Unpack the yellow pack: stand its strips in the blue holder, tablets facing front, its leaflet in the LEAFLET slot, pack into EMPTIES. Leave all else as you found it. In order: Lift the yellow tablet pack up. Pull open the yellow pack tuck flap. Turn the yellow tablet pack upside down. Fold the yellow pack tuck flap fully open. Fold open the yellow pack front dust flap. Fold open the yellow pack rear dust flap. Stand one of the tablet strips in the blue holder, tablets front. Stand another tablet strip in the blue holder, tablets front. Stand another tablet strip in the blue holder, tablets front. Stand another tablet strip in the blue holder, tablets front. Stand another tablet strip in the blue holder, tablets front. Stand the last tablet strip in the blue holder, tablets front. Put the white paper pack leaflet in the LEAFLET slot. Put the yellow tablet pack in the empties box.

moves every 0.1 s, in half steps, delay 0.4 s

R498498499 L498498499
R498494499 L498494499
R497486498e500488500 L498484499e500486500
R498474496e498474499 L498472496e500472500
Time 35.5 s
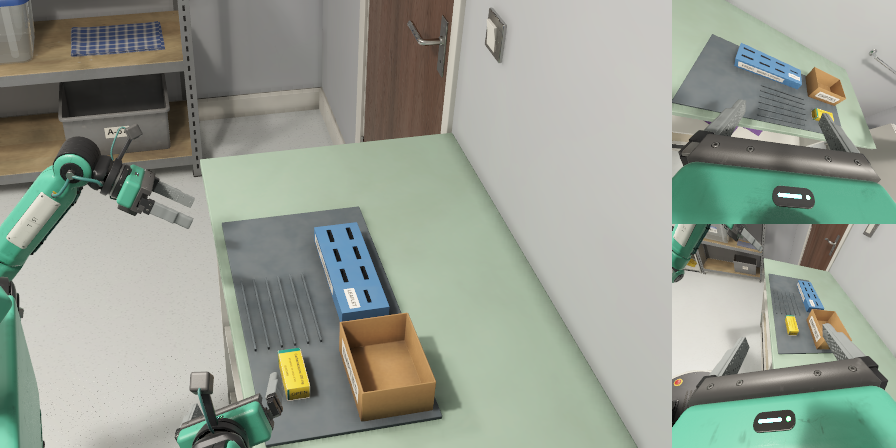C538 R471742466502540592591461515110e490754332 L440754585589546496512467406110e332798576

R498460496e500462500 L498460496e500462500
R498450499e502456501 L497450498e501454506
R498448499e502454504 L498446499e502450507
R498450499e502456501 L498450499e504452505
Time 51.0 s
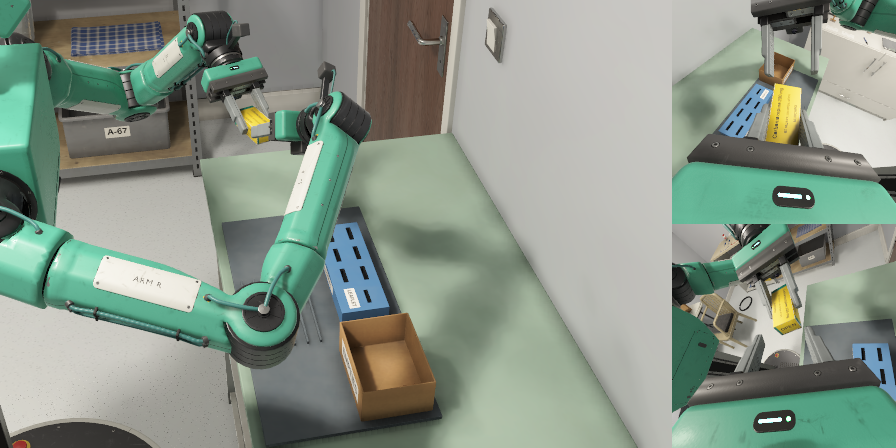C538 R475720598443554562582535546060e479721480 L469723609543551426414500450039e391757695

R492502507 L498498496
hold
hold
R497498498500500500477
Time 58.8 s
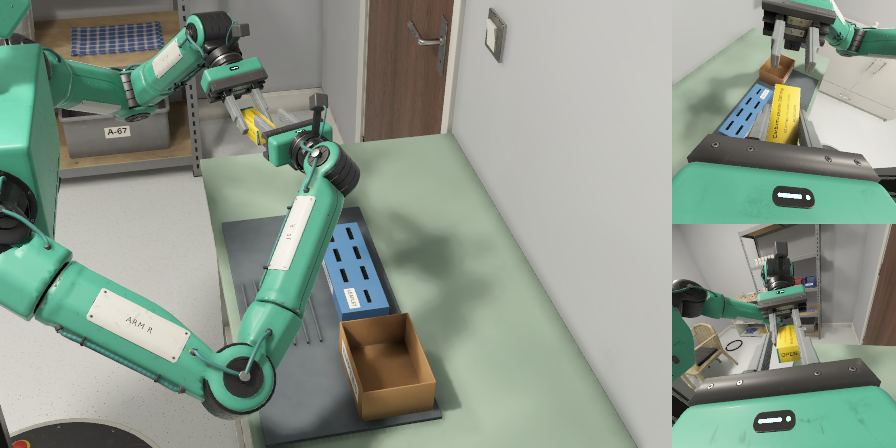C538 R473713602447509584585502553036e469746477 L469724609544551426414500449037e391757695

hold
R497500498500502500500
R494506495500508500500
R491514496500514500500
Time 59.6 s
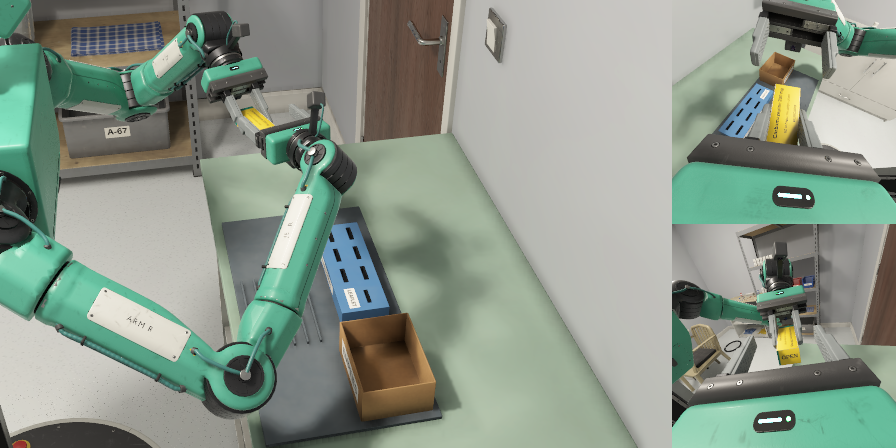C538 R473713602449509586586502551086e469746476 L469724609544551426414500449037e391757695

R479520487500510500500
R471508481
R470500480
R473498483
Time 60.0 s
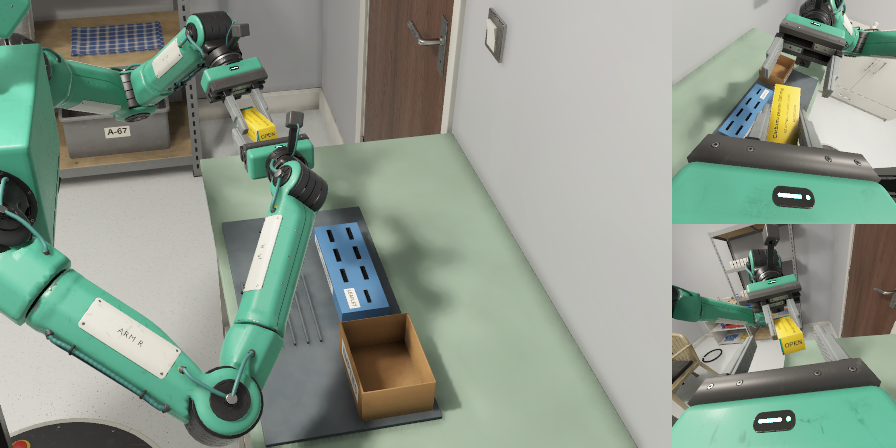C538 R470720601467509594594500533086e465749466 L468723609544551426414500449037e391757695

R483498490
hold
hold
hold
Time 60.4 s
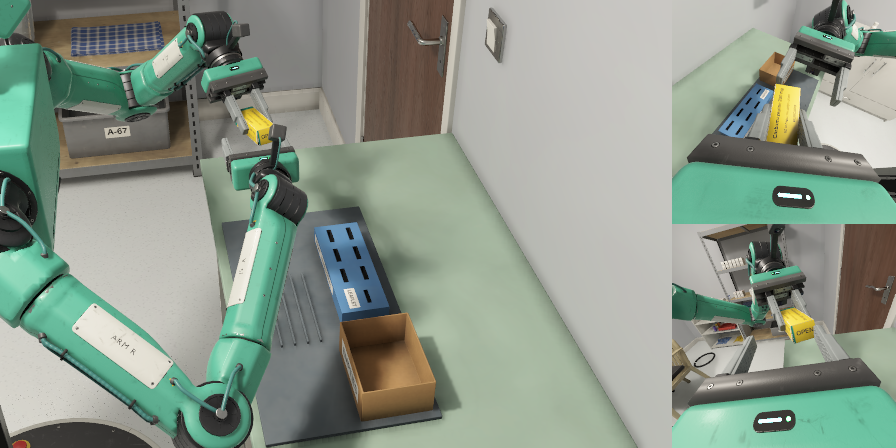C538 R465722598471509595596500529086e462750460 L469724609544551426414500449037e391757695

R506498502500494500467
R519498504500486500500
R534498511500476500500
R541498512500470500500
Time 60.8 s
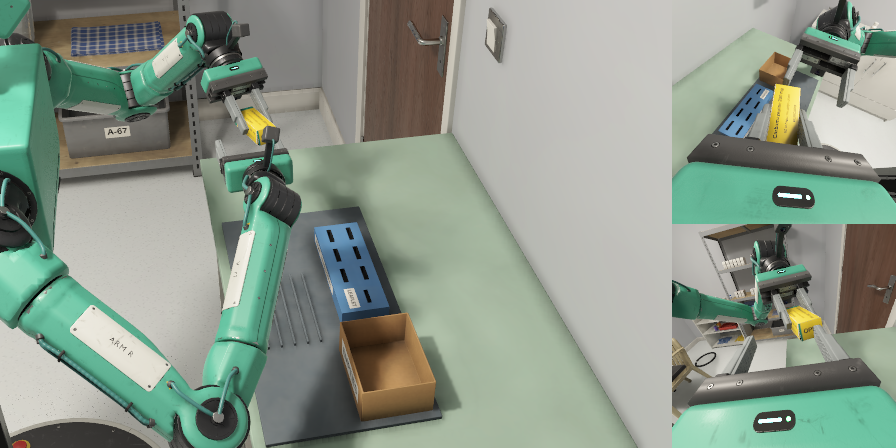C538 R463722597471509595596500529086e461750459 L469724609544551426414500449037e391757695

R534496511500472503500
R524498508500480503500
R508502506500490500500
R498506506
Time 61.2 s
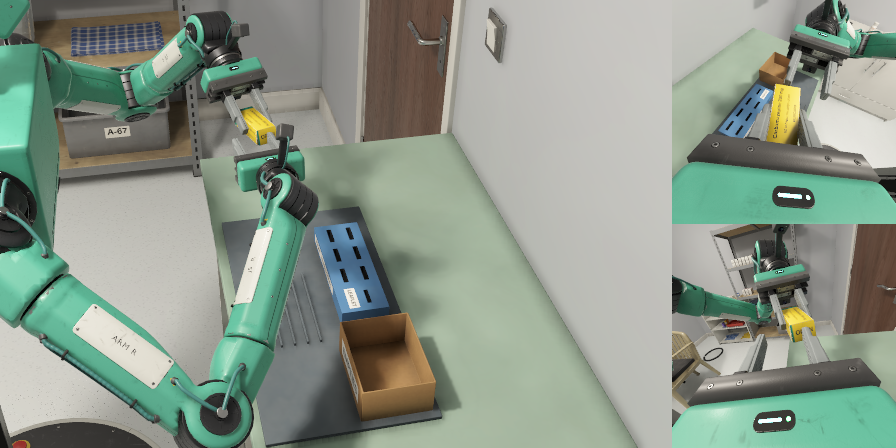C538 R467723598462509592592500539053e463752465 L468723609544551426414500449037e391757695

R494508505
R494508505 L498498499
hold
hold
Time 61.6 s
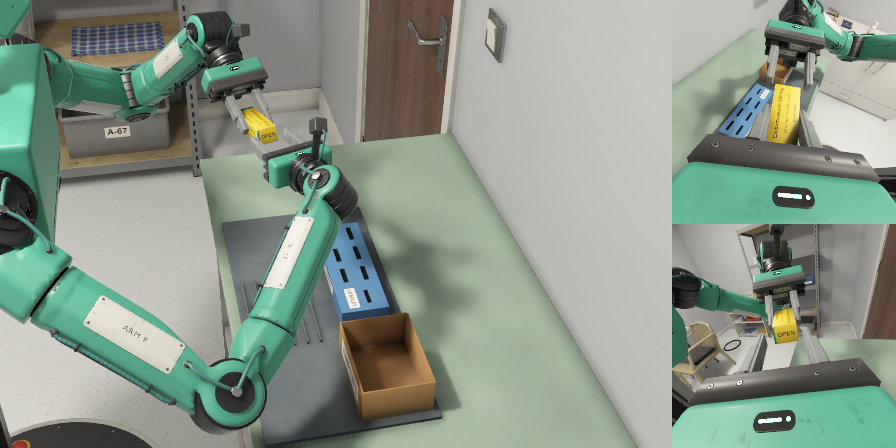C538 R473723600448508585585502552053e466752475 L469724609544551426414500449037e391757695

hold
hold
hold
hold
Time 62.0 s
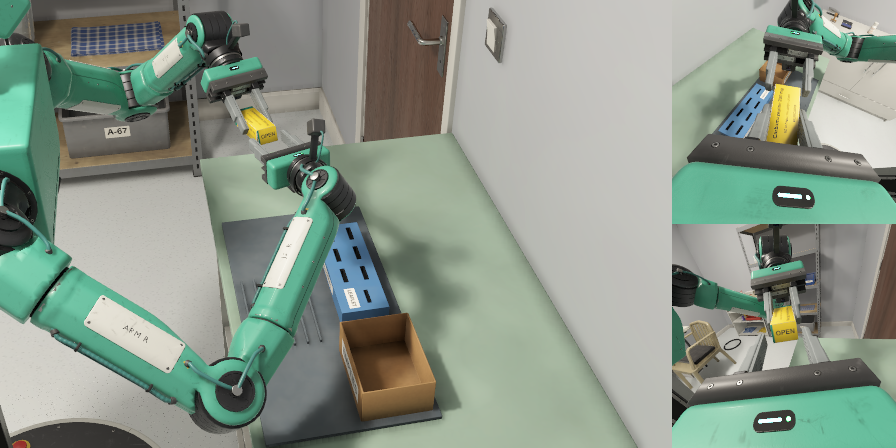C538 R472724602448509585585502553053e465753476 L469724609544551426414500449037e391757695

hold
hold
R499502502
R496504505500500500483
hold
R497500500
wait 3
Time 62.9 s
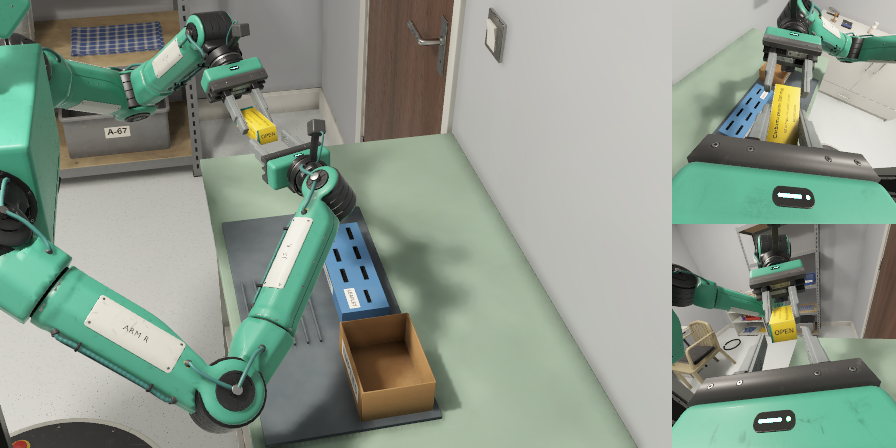C538 R472725602448509585585502552051e465753476 L469724609544551426414500449037e391757695

R501496496
R503492490
R507484483
R510476480
R507470483
R503466490
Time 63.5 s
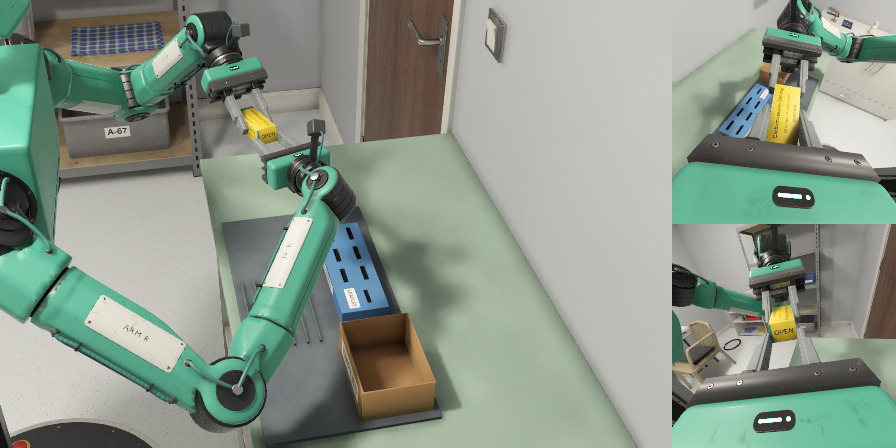C538 R472725603448509585585502553038e465753477 L469724609544551426414500449037e391757695

R498464499
R492466507
R489470514
R487478518
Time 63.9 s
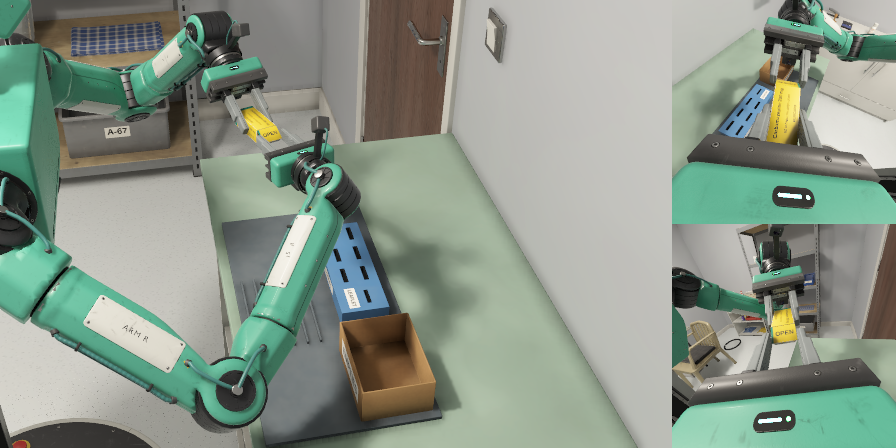C538 R475721600448509585585502552038e466751475 L469723609544551426414500449037e391757695

R487486515500500500497
R489492512502500501540
R494496505502500501540
R497498500500500500539
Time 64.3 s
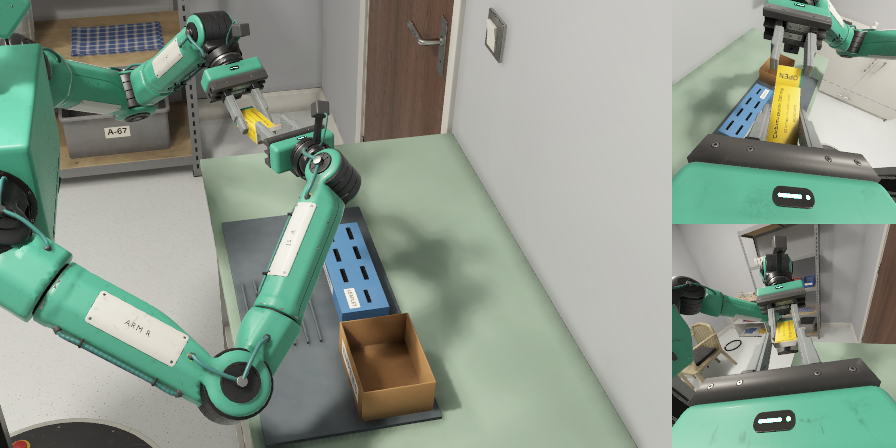C538 R474715601448509585585501552038e469748476 L469724609544551426414500449037e391757695

hold
hold
hold
R497500498500502500500
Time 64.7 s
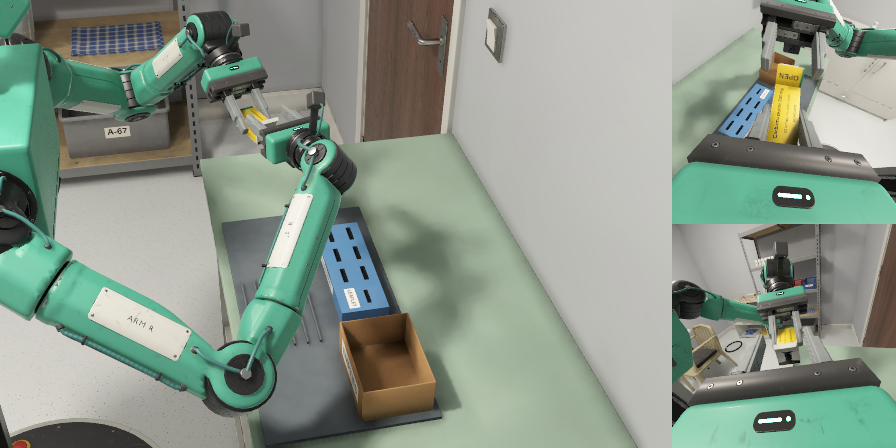C538 R472713604447508585585502553068e469747479 L469724609544551426414500449037e391757695

R495506496500508500500
R491516496501514498500
R485526494501524498500
R483534490501530498500
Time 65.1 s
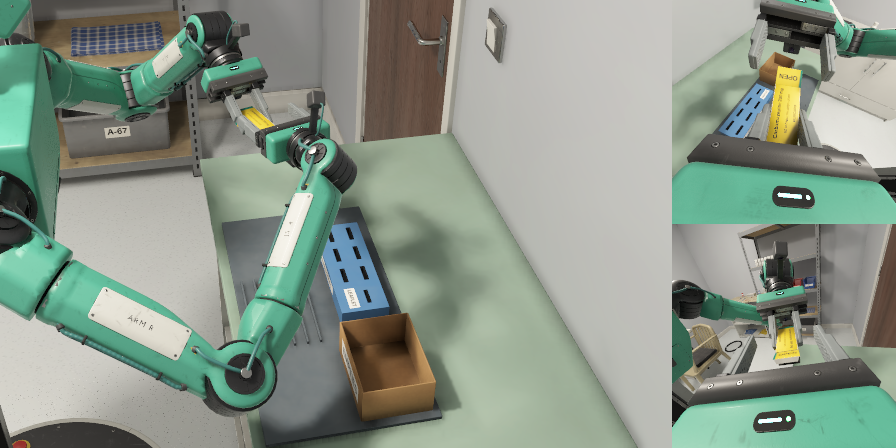C538 R472713604447509585585502553085e469747479 L469724609544551426414500449037e391757695

R486536489501526498500
R487532491501520498500
R479520487
R470508480
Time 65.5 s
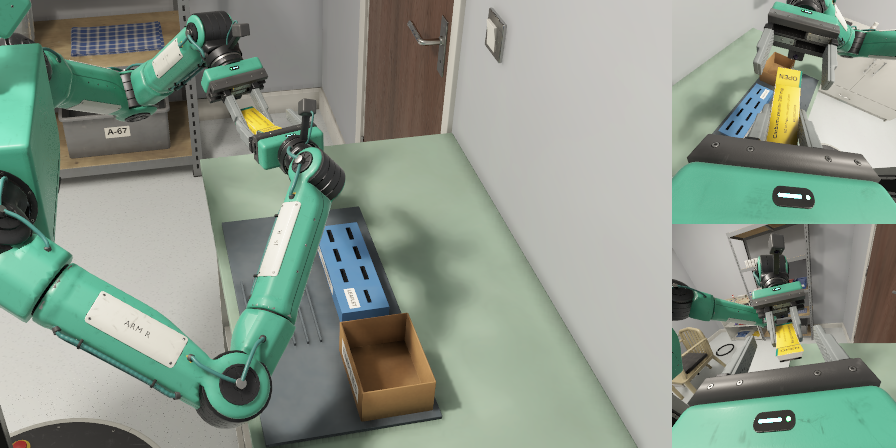C538 R471715603454509588589501546085e467749473 L469724609544551426414500449037e391757695

R468500479
R473498483
R484498491
hold
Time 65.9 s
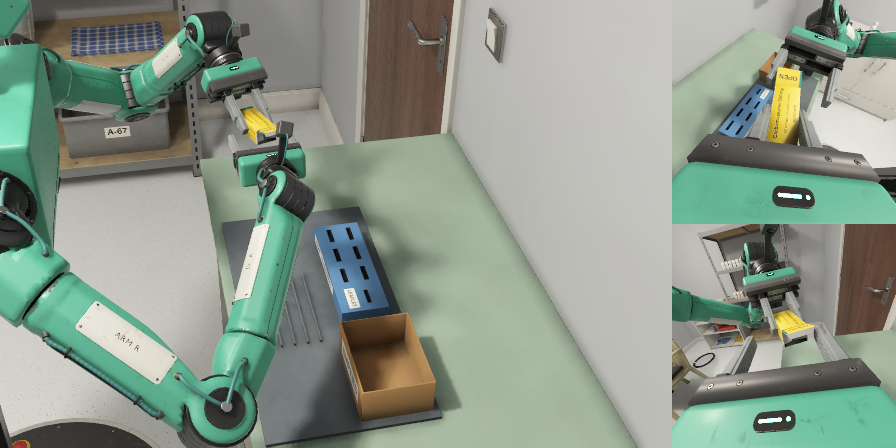C538 R468723602471508595596500530085e463751464 L469724609544551426414500449037e391757695

hold
R497498498
R496498499
R494498505498502499500
